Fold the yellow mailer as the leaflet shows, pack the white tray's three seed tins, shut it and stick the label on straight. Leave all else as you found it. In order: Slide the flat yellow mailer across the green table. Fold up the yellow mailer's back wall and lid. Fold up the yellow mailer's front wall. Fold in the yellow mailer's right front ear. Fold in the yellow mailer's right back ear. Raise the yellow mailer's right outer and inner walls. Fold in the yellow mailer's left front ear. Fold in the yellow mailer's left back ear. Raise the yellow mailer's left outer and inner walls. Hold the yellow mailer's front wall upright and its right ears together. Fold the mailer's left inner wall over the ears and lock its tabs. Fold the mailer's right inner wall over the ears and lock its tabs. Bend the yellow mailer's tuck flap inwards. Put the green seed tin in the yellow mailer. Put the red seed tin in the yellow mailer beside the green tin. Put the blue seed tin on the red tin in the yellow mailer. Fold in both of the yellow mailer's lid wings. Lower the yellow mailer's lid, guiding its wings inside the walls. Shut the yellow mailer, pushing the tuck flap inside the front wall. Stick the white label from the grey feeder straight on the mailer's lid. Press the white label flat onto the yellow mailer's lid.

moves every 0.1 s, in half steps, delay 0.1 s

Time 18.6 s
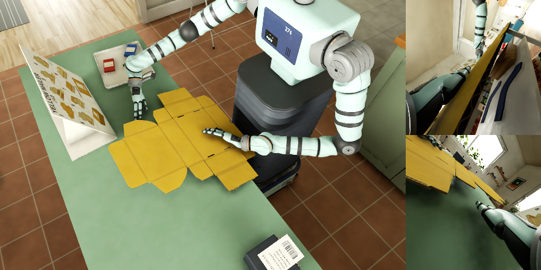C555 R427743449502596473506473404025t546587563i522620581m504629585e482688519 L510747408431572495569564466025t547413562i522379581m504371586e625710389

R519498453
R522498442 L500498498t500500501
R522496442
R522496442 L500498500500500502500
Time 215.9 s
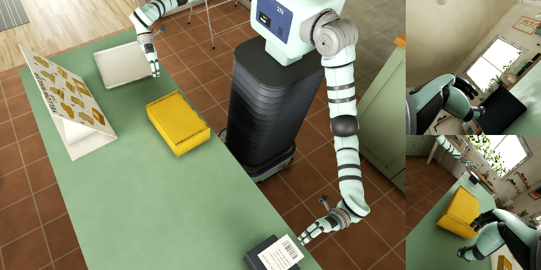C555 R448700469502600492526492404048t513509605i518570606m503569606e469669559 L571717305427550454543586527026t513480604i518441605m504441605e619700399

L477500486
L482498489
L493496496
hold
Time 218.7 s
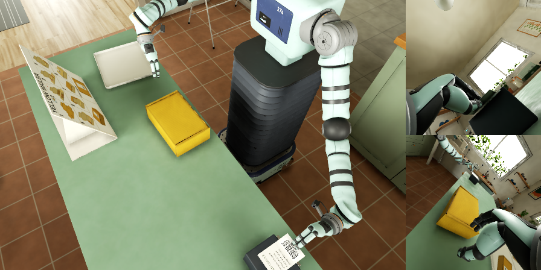C555 R447700468502600492526492404048t513509605i518570606m503569606e469669559 L566714302423541451535591522000t513466604i518458605m503456604e612700396

L509458506494500509500
L509454506497500505500m500504498
L506450508497500503500
L506448508
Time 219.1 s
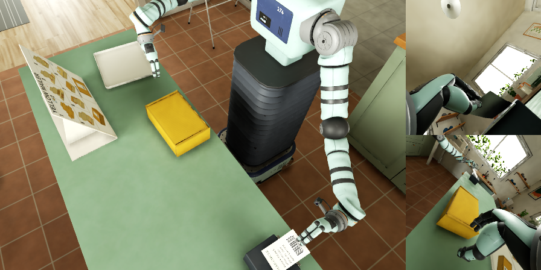C555 R448700469502600492526492404048t513509605i518570606m503569606e469669559 L568705303421535450530594519000t512466604i518458605m503455604e615701399

L508446508500500502500
L507456506
L505478505
hold
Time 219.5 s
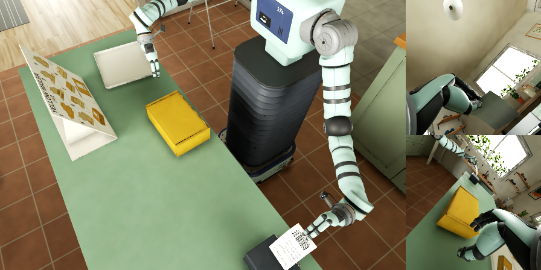C555 R448700469502600492526491404048t513509605i518570606m503569606e469669559 L569696304421535450529594519000t512466604i518458605m503456604e618702400

hold
hold
hold
L502496500
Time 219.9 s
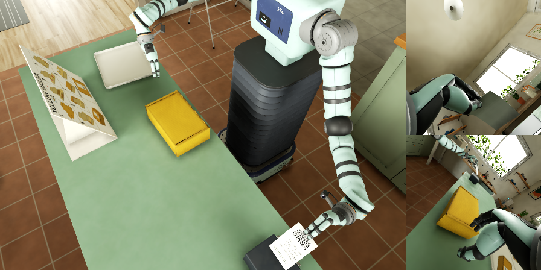C555 R448700469502600492526492404048t513509605i518570606m503569606e469669559 L569695304421534450529594519000t512466604i518458605m503456604e618702400

L504496501
hold
hold
hold
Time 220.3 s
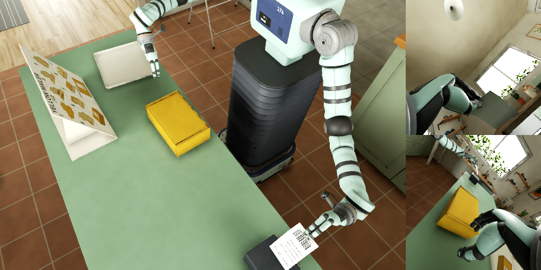C555 R448700469502600492526492404048t513509605i518570606m503569606e469669559 L570695304421534450529594519000t512466604i518458605m503456604e618702400

L473496535
L448496570
L441494583t503489496m501504498
L439494582e493532564
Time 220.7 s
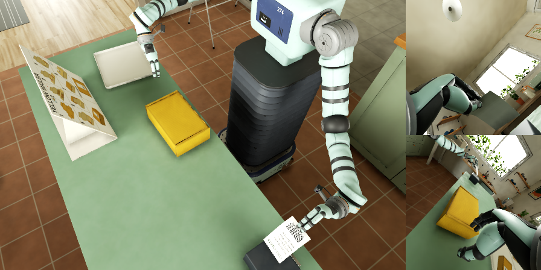C555 R448700469502600492526492404048t513509605i518570606m503569606e469669559 L562695313421535449529594519000t512466604i518458605m503456604e617708411

L438496580500500502500e492526560
L440496578
L440496578
L440494578498500500500e494516550
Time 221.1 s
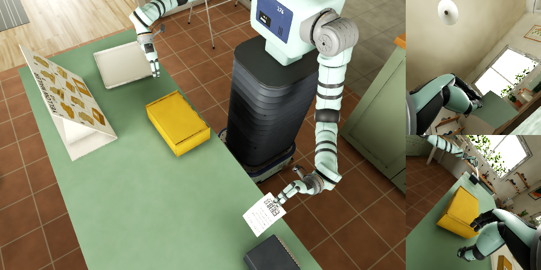C555 R448700469503600492526491404048t513509605i518570606m503569606e469669559 L549695331421534449529594519000t513466604i518458605m504456604e615714424

L440496578e515508539
L440496578e517504533
L442496577e509502529
L442496577e507502524
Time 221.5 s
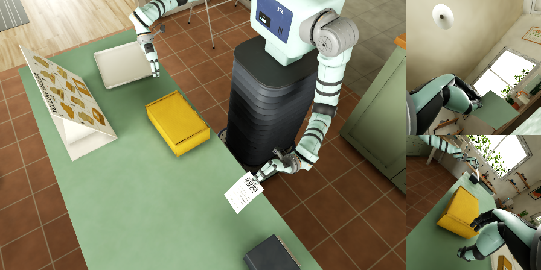C555 R447700469502600492526491404048t513509605i518570606m503569606e469669559 L535695348422535448529594519000t513466604i518458605m504456604e618715432

L440496578500500500500e498504524
L440496578e491506522
L440496578
L440494578e504498491
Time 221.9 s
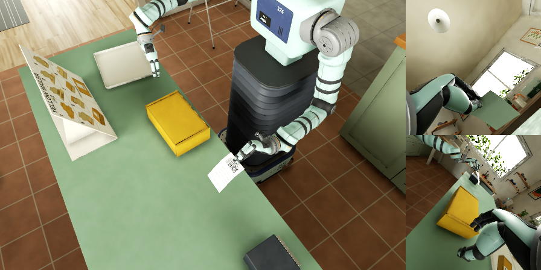C555 R447700469503600492526491404048t513509605i518570606m503569606e469669559 L521695365422535447529594519000t513466604i518458605m504456604e617716437

L442494577500500502500e504496474
L442498577e492498475
L442496577e478502482
L441494576e469502482
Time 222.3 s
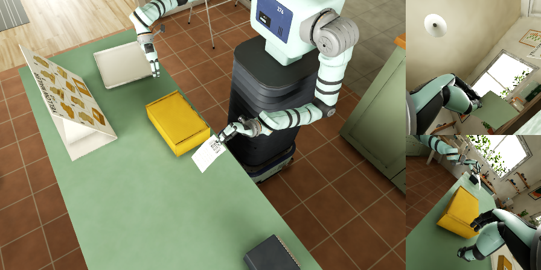C555 R448700469502600492526491404048t513509605i518570606m503569606e469669559 L508694382422534447528594519000t513466604i518458605m504456604e615716433

L440498578e461502482
L442498577e455502491
L442496577500500500500e447500489
L442496577e441496480
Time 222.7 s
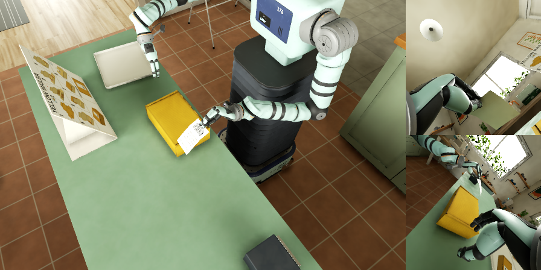C555 R447700469502600492526491404048t513509605i518570606m503569606e469669559 L494694399422534447528594519000t513466604i518458605m504456604e605716431

L442496577e435492478
L441496576e429490481
L443498573500500498500e426486482
L451502568e428482483
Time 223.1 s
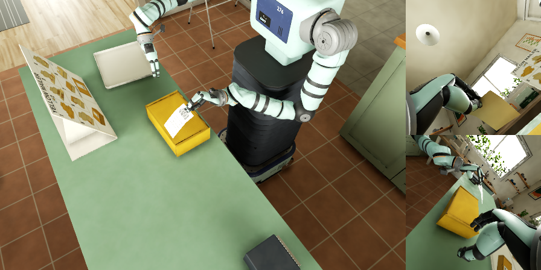C555 R447700469502600492526491404048t513509605i518570606m503569606e469669559 L480694417423534446528594519000t513466604i518458605m504456604e590714427

L459508558e441484490
L471514544e457490508
L482518531
L494524523
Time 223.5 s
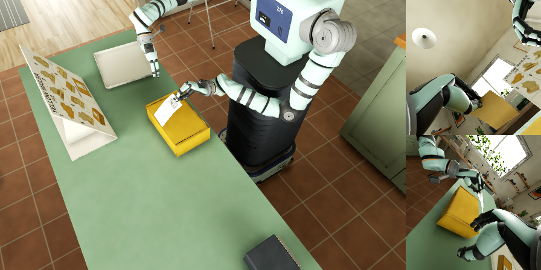C555 R447700469503600492526491404048t513509605i518570606m503569606e469669559 L471697428423534446528594519000t513466604i518458605m504456604e580712428

L505528514502500499500
L510528509503500497500
L513526507503502495500
L515524508505500495500m500505497
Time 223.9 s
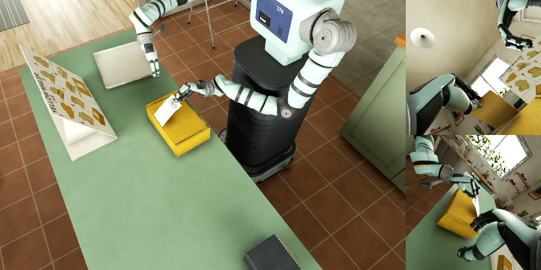C555 R447700469503600492526491404048t513509605i518570606m503569606e469669559 L472703432424536446530593520000t513466604i518458605m504456604e582713430

L517522508505500495500
L515520508504500493500
L513520505506500491500
L513518505506500491500
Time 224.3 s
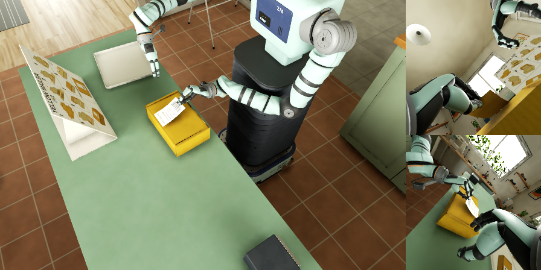C555 R447700469503600492526491404048t513509605i518570606m503569606e469669559 L475709433426542448534591524000t513466604i518458605m504456603e585714432

L511516505507500489500
L509516504509500490500
hold
L504500501
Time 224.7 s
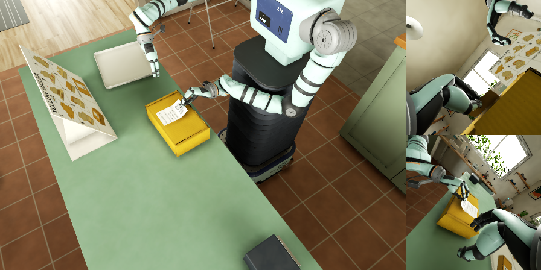C555 R447700469503600492526491404048t513509605i518570606m503569606e469669559 L477714435429550451541587528000t513466604i518458605m504456603e587715434

hold
hold
hold
hold
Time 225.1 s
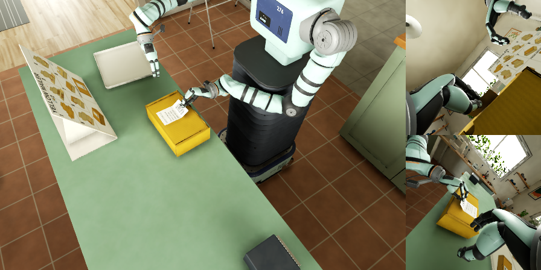C555 R447700469503600492526491404048t513509605i518570606m503569606e469669559 L477714435429550451541587529000t513466604i518458605m504456603e587715434

L503498497
hold
L503498497
hold
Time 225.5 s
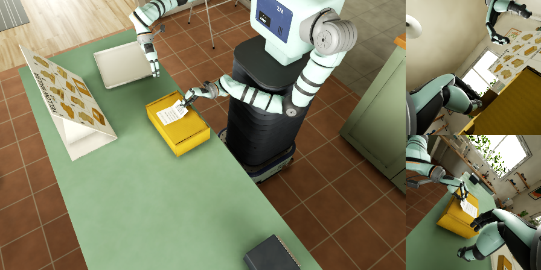C555 R447700469503600492526491404048t513509605i518570606m503569606e469669559 L477714434429550451541587528000t513466604i518458605m504456603e587715434

hold
hold
L502498500500498500500
L504498501500496500500
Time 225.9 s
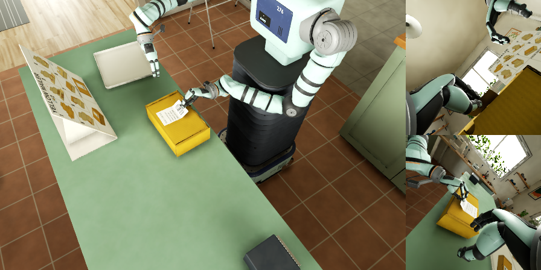C555 R447700469503600492526491404048t513509605i518570606m503569606e469669559 L477714434429550450541587529000t513466604i518458605m504457603e587715434

L504496501500496500500
L503496503500496500500
L505496503500496500500
L505496503500496500500
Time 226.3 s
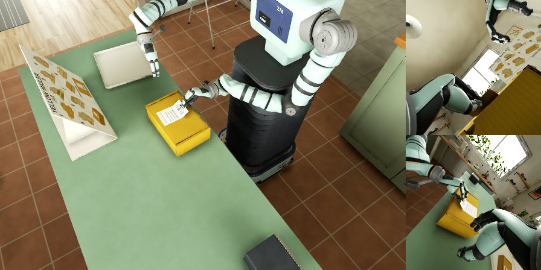C555 R447700469503600492526491404048t513509605i518570606m503569606e469669559 L477714435431550448540587530000t513466604i518458605m504457603e587715436

hold
hold
R508506457501488502500
R515514413505474503500
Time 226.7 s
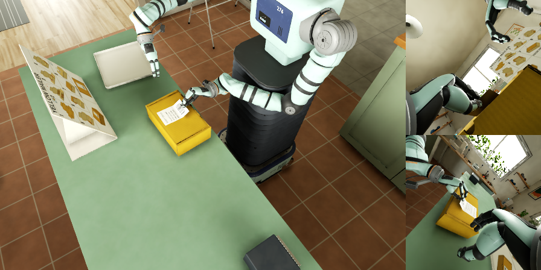C555 R447700468502600492527492404048t513509605i518570606m503569606e469669554 L477714435431550447540587530000t513466604i518458605m504457603e587715437

R516516399507470504500
R518516401507472504500
R520516408505474503500 L502498499
R523516415503478505500
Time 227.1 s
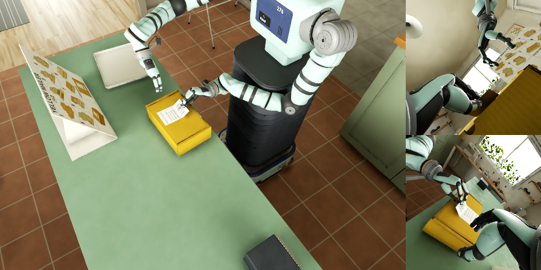C555 R450705447502600498548497412048t513509605i518570606m503569606e468668528 L477714435431550447540587531000t513466604i518458605m504457603e587715437

R525518424503484505500
R527520432503490503500
R526520444501494502500
R525520455
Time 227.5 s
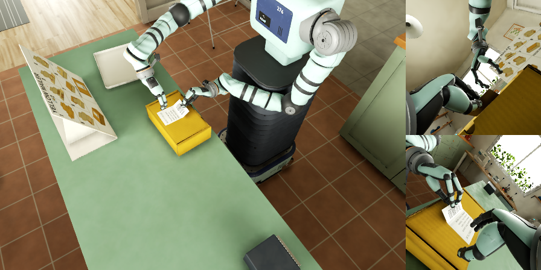C555 R455709431501600500558500418048t513509605i518570606m503569606e474666510 L477714435431550447540587530000t514466604i518458605m504457603e587715437

R523520464
R519520474
R512520486
R505516495 Lt501492497i499507497m500503499
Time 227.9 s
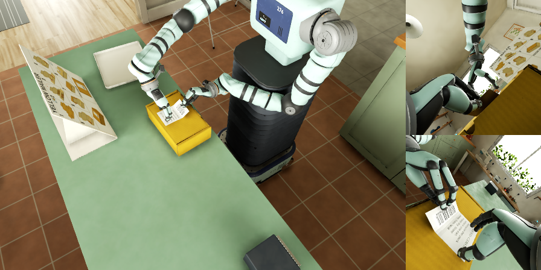C555 R459715423501600500558500419048t513509605i518570606m503569606e478666504 L477714435431550447540587530000t514466604i518458605m504457603e587715437

R502508499 Lt500497499i499502499m500501500
Rm500502501 Lt500501500i500499500m500499500
R501506502 Lt500501500i500499500m500498500
Rm500503501 Lt500502500i500498500m500498500
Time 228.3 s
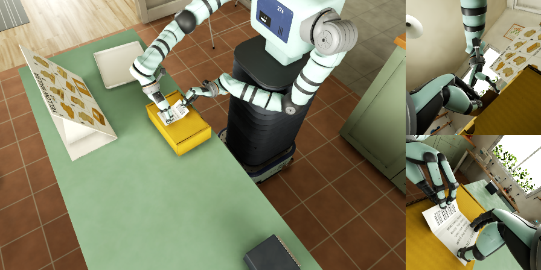C555 R459716423500600500558500419048t513508604i518569606m503568605e479666503 L477714435431550447540587530000t513467604i518457606m504456603e586715437

Lt500503500i500497500m500497500
Rt500501500m500504501 Lt500506500i500493500m500494500
Ri500501499 Lt500512500i500487500m500489501
Lt500512500i500489500m500491502
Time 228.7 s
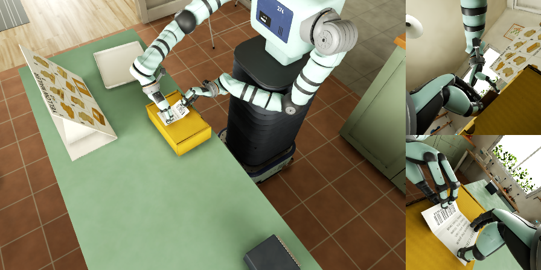C555 R459716423500600500558500418048t513508604i518570605m503568605e478666503 L477714435431550447540587530011t513473604i518451605m504450604e587715437

Rm500505501 Lt499511499
hold
Lt499508500m500499500
Rm500506501 Lt499508501
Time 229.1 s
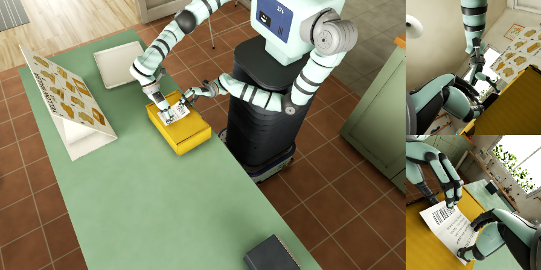C555 R459716423500600500558500418048t513509604i518570605m504568605e478666503 L477713435431550447540587530022t513478603i518443605m504444605e586715437

hold
L505500503
Ri500499501m500506502 L518498511t499508501
L530496520e521506507
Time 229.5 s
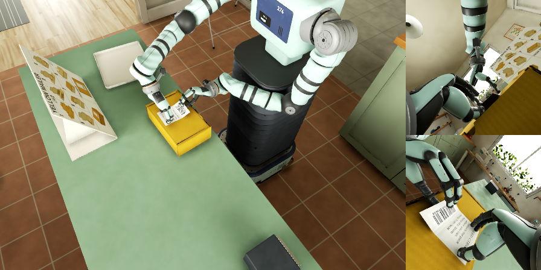C555 R459716423500600500558500418049t514509604i518570605m504570605e478666503 L478713435431550447540587531023t513479604i518443605m504444605e587715438

Rm499505502 L537494525497502497500e528506505
L536494523493506494500t500511500i500496500m500496500
Rm498503502 L531500518486512488500t500516500i500491500m500490500
Rt499500500 L526504512481518483500t500521499i499487500m500487500
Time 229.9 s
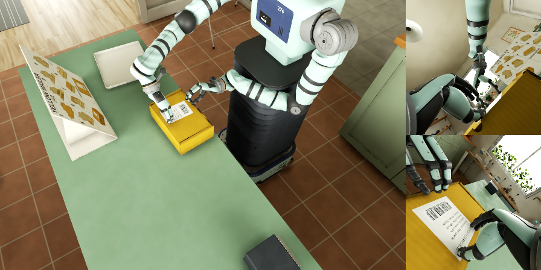C555 R460716423500600499558499419048t513510604i518569606m504572605e478667503 L485712440431550448545586523030t513482604i518440605m504440605e594716437

Rm499502501 L524508510475526477500t500522499
L523510508469532474500t500524498
Rm499501501 L522514503466536469500t501527498i500498500
Rm499500501 L520518501463538466500t501528498e514476409
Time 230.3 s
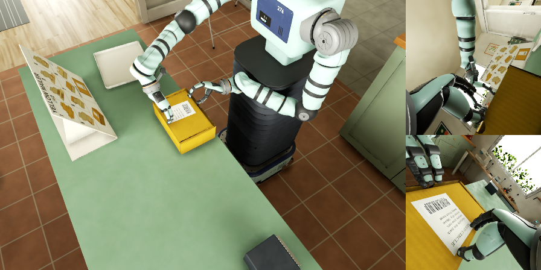C555 R460716423500600499558499419049t513509604i518569606m504572605e478667503 L489713442429551452562578492039t512481603i517430605m504430605e600715425

Rt500499500m498500501 L518520500463540466500t502530498
Rm499499501 L519522498463540466500t503532498
Rm499498501 L521522499463540464500t506534497e470434386
L517520498463540466500t509525497e439408376
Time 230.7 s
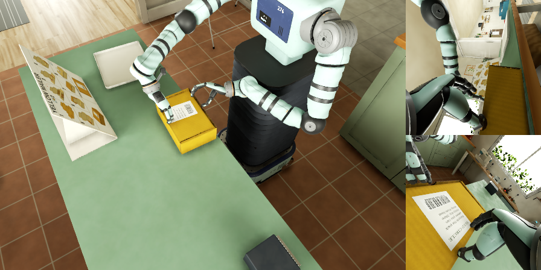C555 R460715423500600499558499419049t513508604i518569606m503572606e478667503 L493717443429556458570553452063t512506603i518430605m504430605e597704402

L513510499463540466500t502492501e417382383
Ri500501499m499499500 L512510501463538466500t499481503e408370404
Rt500501500 L509512498466534469500t499481503e411374433
L505518495470530470500e422388459
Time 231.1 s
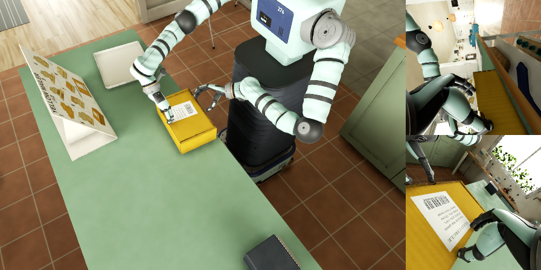C555 R460716422500600499558499419049t512508604i518569605m503571605e478667503 L495719443430560462560521423056t513496604i513426605m503430605e579679382

L498524491476524474500i505505500e433408480
Ri500500501 L489524487482518481500e442426492
L483528484487510485500e455448499
Rm500498501 L477534478491504486500m506502503e464466506
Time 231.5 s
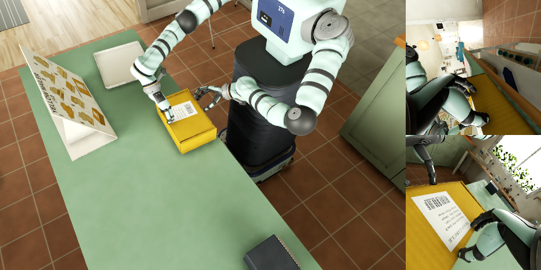C555 R460716423500600499558500419049t512509604i518570605m502571605e479667503 L495721442430562464549504413050t514492604i518431605m498429603e568663379

Rt502501500 L473534475m507502503e470476507
Rt501500500m501499501 L471536475t497499500m509503504e475486508
L475536477m510504505e479494509
Lt494498500m512505505
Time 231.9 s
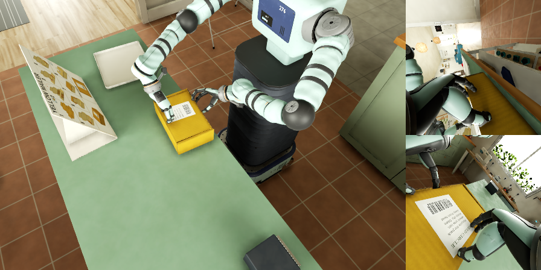C555 R460716423499600499557500418047t513509604i518570606m501568605e479667503 L492721440430562465548504412051t518492604i519430605m496426603e566660379

Lt492498501i498500501m513507505
Rm502502500 L485534484m513509505
R494502499500500500500m503503500 L494502499500500500500t491500500i498499500m514509504
Ri500500499 Lt490500499i499499500m515510503
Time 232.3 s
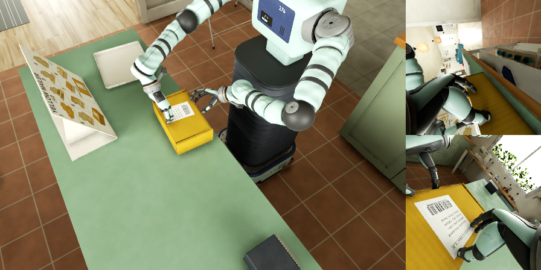C555 R460716423499600499557500418047t514509604i518570606m502568605e478667503 L492720440428561466548508413050t517491605i518430606m499426607e568661378

Rt499500500m503504500 Lt490500499m512511500
Rm503503500 Lt488499499
Rt497500500 Li499497500m510510499
R500500502m503503501 L497512497t487497499i498498500m510509500
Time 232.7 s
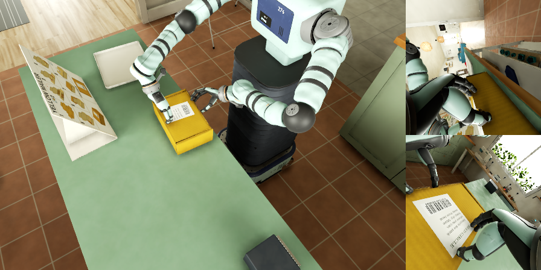C555 R459716422499600499557500418048t514509604i518570605m504569605e478667503 L492720440428561466549509413051t517493605i519431605m502428608e567661378

R501492502i500500501m502503501 L504510501t486497499m510509499
R501484502 L513508505t485497499i498497500e485484503
R501482504t501500500m499500500 L520510509t487497498i498498500m510510498e483480502
R501484504m498499499 L527514508494506492500i501500500m509509498e487484503
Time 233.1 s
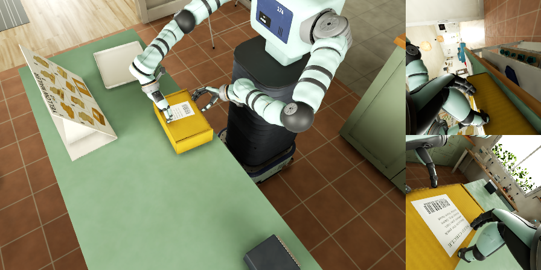C555 R459713422499600499557500418050t512508604i518570606m506572606e477666504 L493719441428561465549508413050t511492605i517429605m504429607e566659378

R501490502m499498499 L526522502492510490500i501501500m508509497e492482500
Rm498498500 L524530493491512487500t491497499e490478500
L520538486490516483500m508511497e484468500
Rt498500500 L511544480490520481500m510514497e479462501
